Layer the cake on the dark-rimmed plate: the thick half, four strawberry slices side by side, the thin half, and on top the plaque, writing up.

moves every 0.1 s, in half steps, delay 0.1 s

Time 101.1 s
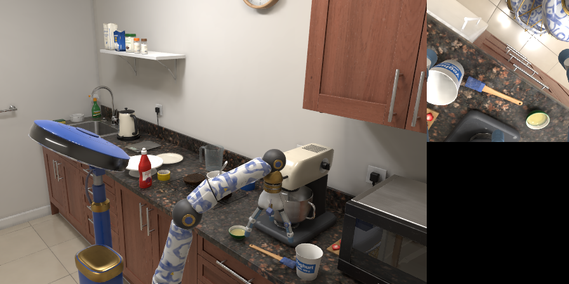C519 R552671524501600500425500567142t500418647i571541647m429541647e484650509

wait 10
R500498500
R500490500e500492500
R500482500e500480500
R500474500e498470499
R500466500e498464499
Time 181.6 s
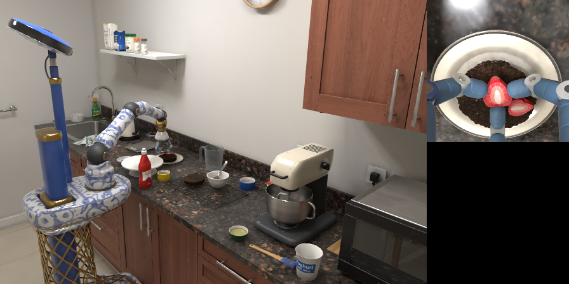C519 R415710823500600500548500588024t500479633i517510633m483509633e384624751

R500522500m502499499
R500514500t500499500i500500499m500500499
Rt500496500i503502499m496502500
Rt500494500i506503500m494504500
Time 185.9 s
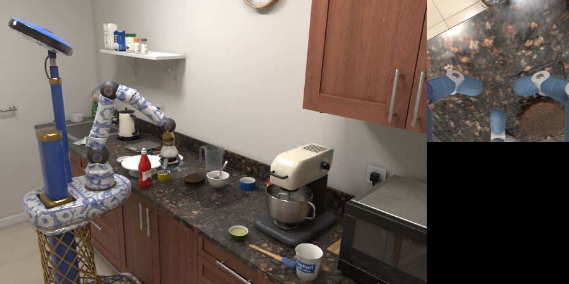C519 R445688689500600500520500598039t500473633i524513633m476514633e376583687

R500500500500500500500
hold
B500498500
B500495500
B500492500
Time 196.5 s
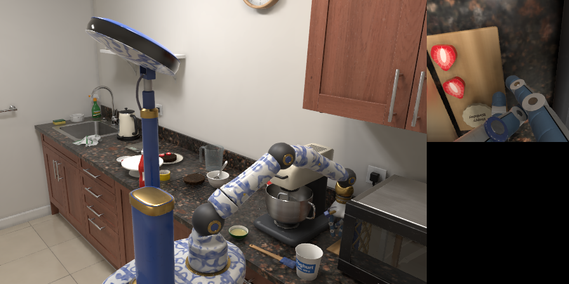C519 R634708582500600500497500600029t500534630i513512655m486509656e563616554

R507484467498534499500
R504488476500526500500m499500500
R504492485500518500500m498501500
R502496492m498501500
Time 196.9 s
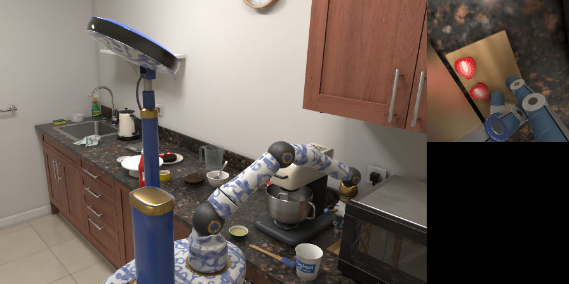C519 R635705576500600500519500598030t500534630i513512655m485508656e562614553

Rm500500499
hold
Rm501499500
Rt500499501
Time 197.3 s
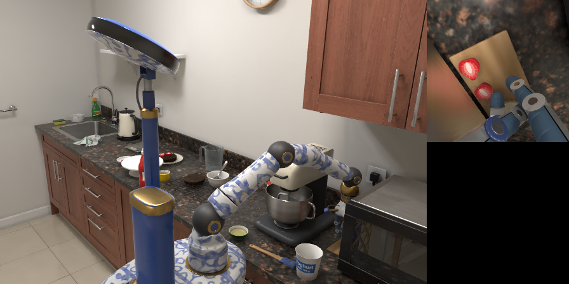C519 R635705575500600500521500598030t500534630i513512655m484508655e562614553

Rt500482513i510505502m490506502
Rt500451525i530515501m472517501
Rt500422523i548523495m459524496
Rt500405504i546522491m454527490
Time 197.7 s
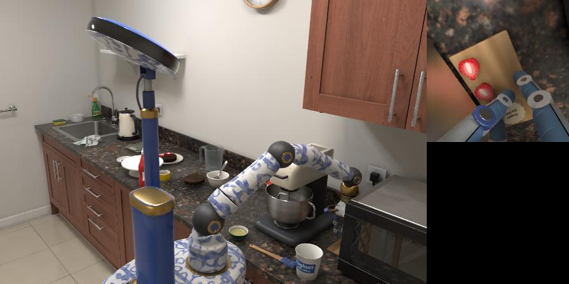C519 R635705575500600500521500598051t500488654i537524657m462522657e562614553

Rt500431493i534517490
Rm481511492
Rt500487494
hold
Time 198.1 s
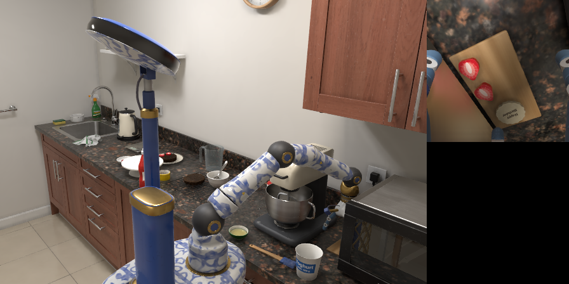C519 R635705575500600500521500598142t500420648i570541647m430540647e562614553

R500502500500498500500t500498499
R496506501500488500500
R493512504500476500500
R488516507500462500500
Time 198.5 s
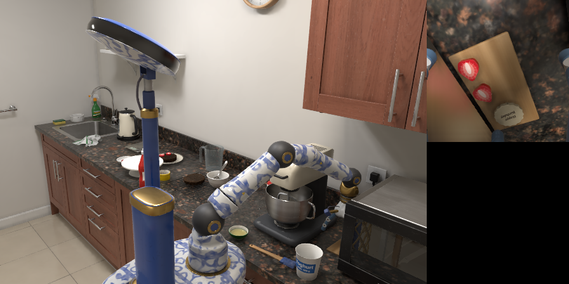C519 R635706575500600500512500599142t500418646i571541647m429541647e562614552

R483520510502452501500
R481518509502448501500
R483514508500446500500
R486510506500446500500
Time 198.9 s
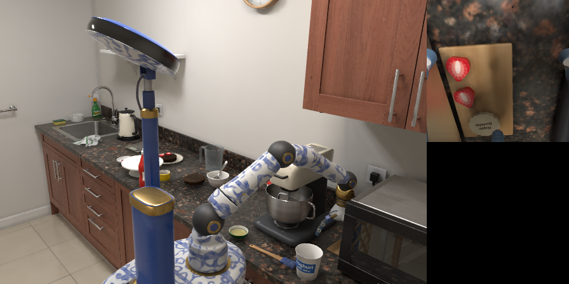C519 R631710577500600500474500596142t500418647i571541647m429541647e562613551

R486508506500446500500e497496497
R489506503500446500500e497496495
R492504500500448500500e500496492
R497502497502460501500
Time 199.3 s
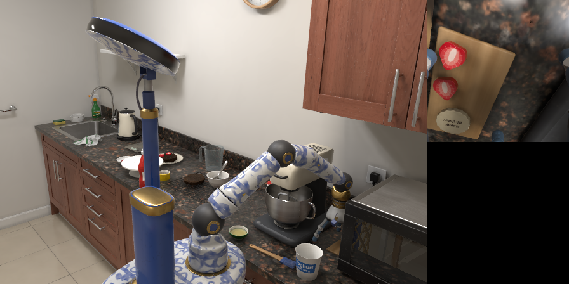C519 R629712578500600500438500578142t500418647i571541647m429541647e562612549

R497500497502474501500
R498500499500486500500
hold
hold
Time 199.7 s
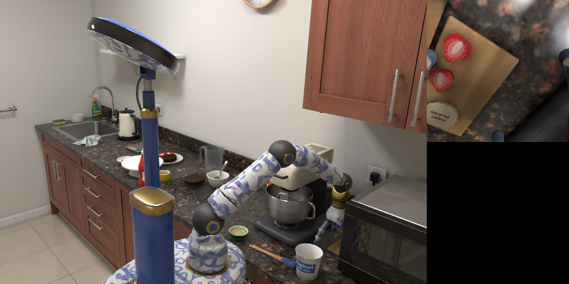C519 R628712578500600500428500569142t500418647i571541647m429541647e562612548

hold
R501506496
R504512495
R503516497
R502516499
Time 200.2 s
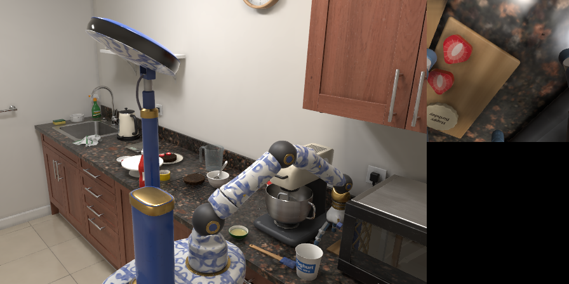C519 R629714577500600500428500569142t500418647i571541647m429541646e563613548

R501516498
R501512498
R495506495
R490502491
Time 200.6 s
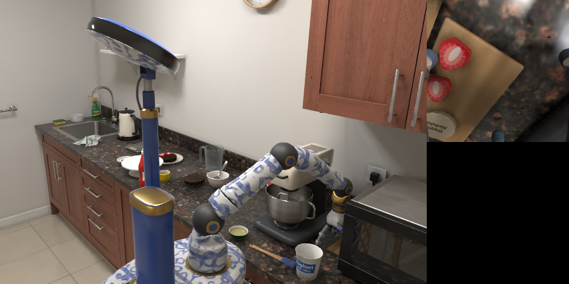C519 R629717577500600500428500570142t500419647i571541647m429541646e564614548

R488500491
R488500491t500498499
R489498489
R490498491t500502500i498499500m502499500
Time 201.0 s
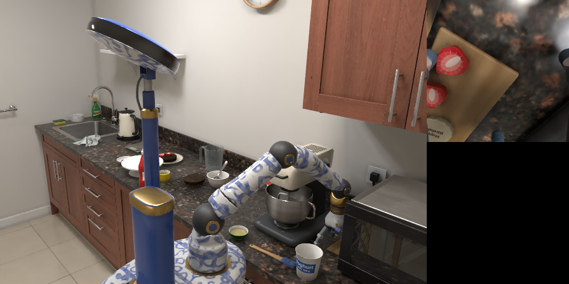C519 R626717575500600500428500570142t500418647i571541647m429541647e562612547

R495498496t500505502i494496502m506497503
R499500502t500512504i485491505m515491505
R500500506t500522504i471483505m529483505
R500500508t500524503i468482503m532482503
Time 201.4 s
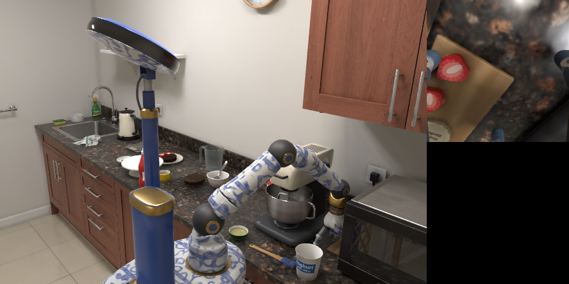C519 R626717574500600500428500570128t500426649i562535650m438535650e562611547

R500502508t500529501i466480498m534481498
R500504508t500524499i477487495m524487495
R500506508t500519496i484491491m516491491
R498506508t500490495i525515497m475514497
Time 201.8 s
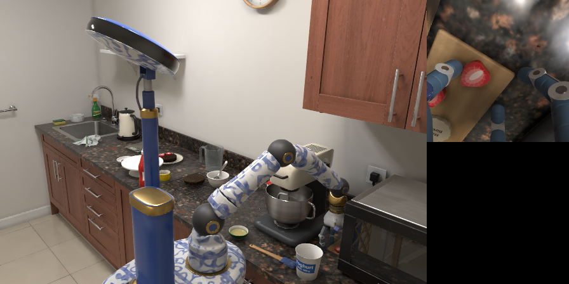C519 R626716575501600499428501570053t500452650i525514649m476514649e562611548

R498504508t500475495i534520499m465520499
R498500506t500486497i515509500m485509500
R499498504t500502499i504502498m496502498
R499500504t500502501i504502499m496502499
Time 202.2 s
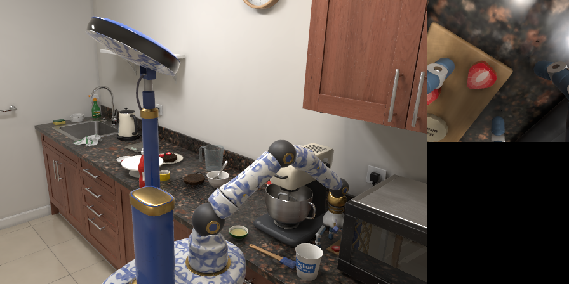C519 R626717577500600500428500570097t500438645i546527647m454527647e562612548

R498500506t500497501i510506500m490506500
R498500506t500502501i503501500m497502500
R498500506t500500501i502501500m498501500
R498500506
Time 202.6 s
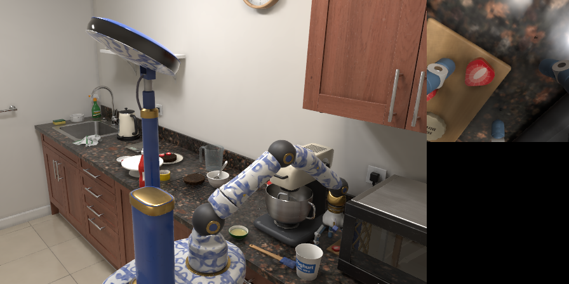C519 R625717578500600500428500570103t500440647i551530647m448530647e562612549

Rt500498500
R500498500
R501492498
R504486495500502500500t500503500i498499500m502499500
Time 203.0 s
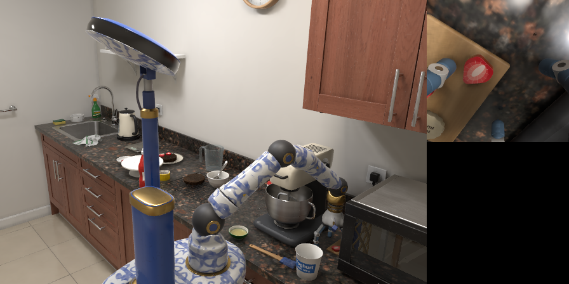C519 R625717579500600500428500570104t500439647i552530647m448530647e562612549

R506484491500506500500t500506500i495497500m505497500
R509486488500510500500t500503500i499500500m502499500
R511486484500520500500t500501500i498499500m502499500
R511486484500530500500t500509499i487493499m513493499
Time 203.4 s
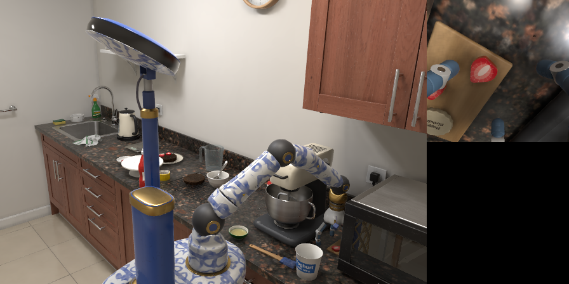C519 R627714577500600500432500574097t500443647i549529647m451528647e561611548

R509486484500536500500t500499500i499499500m502499500
R507488483500542500500t500502500i497498500m504498500
R504488485500548500500t500501500i501500500
R504486486498550499500i496498500m503498500
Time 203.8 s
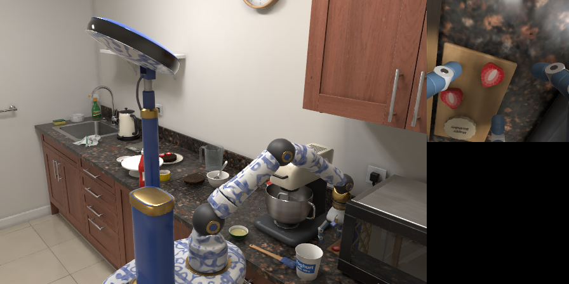C519 R628711573500600500457500590088t500446647i545526647m456525647e561610548

R504486486498550499500t500504500
R502486486500550500500t500505500i496498500m504497500
R499490489500548500500t500505500i496498500m504498500
R497494495499546502500t500505500i496497498m504498498
